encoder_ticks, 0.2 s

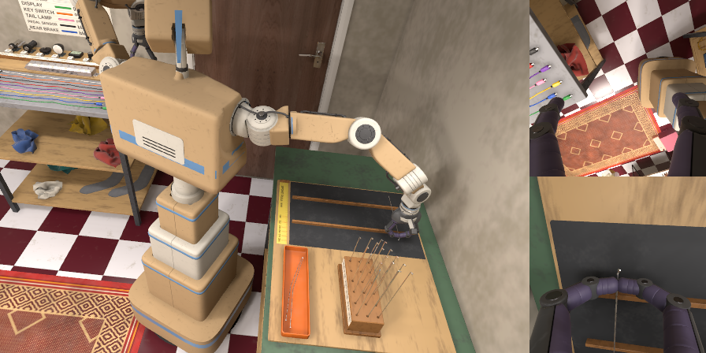R joints 111 64 130 53 39 33 24, 179 -782 40, 5 -10 -99, -40 91 -11, 0, tips 0 -7 130, 0 6 131. L joints -24 133 19 101 -69 35 -146, 348 467 245, 0 0 -100, -1 -100 0, 126, tips 0 75 146, 0 -74 147. Torso joints 542. Base. Camera -798 -649 1030, 68 28 -68, 46 -88 9
3317,2771,3526,2654,2490,2423,2316,0,0,-7,130,0,6,131,1774,3561,2265,3198,1266,2445,390,126,0,75,146,0,-74,147,542,0,0,2048

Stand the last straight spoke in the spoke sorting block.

3341,2704,3446,2733,2496,2394,2317,1,0,-3,127,0,0,128,1773,3561,2265,3197,1266,2445,389,126,0,75,146,0,-74,147,542,0,0,2048
